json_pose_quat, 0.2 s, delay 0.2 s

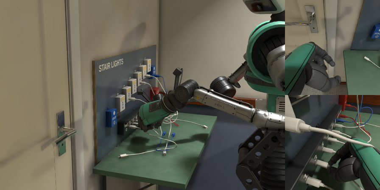R 580 -136 880, 59 -6 -81, -4 -100 5, 0, tips 12 37 124, 16 53 126, 7 43 70, -9 40 62, -21 39 56. L 403 313 1031, 16 -57 -81, -96 -28 0, 14, tips 15 -26 124, 15 -67 126, 7 -43 74, -10 -40 66, -21 -39 60. Base. Camera 102 1350 1389, 29 -93 -23, -95 -30 1
{"right": {"position": [0.580, -0.136, 0.880], "rotation": [0.029, 0.951, -0.009, 0.308], "gripper": 0.000, "thumb": [0.012, 0.037, 0.124], "index": [0.016, 0.053, 0.126], "middle": [0.007, 0.043, 0.070], "ring": [-0.009, 0.040, 0.062], "little": [-0.021, 0.039, 0.056]}, "left": {"position": [0.403, 0.313, 1.031], "rotation": [0.188, 0.761, -0.570, 0.248], "gripper": 0.014, "thumb": [0.015, -0.026, 0.124], "index": [0.015, -0.067, 0.126], "middle": [0.007, -0.043, 0.074], "ring": [-0.010, -0.040, 0.066], "little": [-0.021, -0.039, 0.060]}, "base": [0.000, 0.000, 0.000]}

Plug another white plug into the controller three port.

{"right": {"position": [0.593, -0.132, 0.880], "rotation": [0.027, 0.950, -0.006, 0.310], "thumb": [0.017, 0.054, 0.118], "index": [0.020, 0.033, 0.117], "middle": [0.007, 0.043, 0.066], "ring": [-0.010, 0.041, 0.058], "little": [-0.021, 0.040, 0.053]}, "left": {"position": [0.404, 0.313, 1.031], "rotation": [0.188, 0.761, -0.569, 0.247], "middle": [0.006, -0.044, 0.074], "little": [-0.021, -0.039, 0.059]}, "base": [0.000, 0.000, -0.001]}
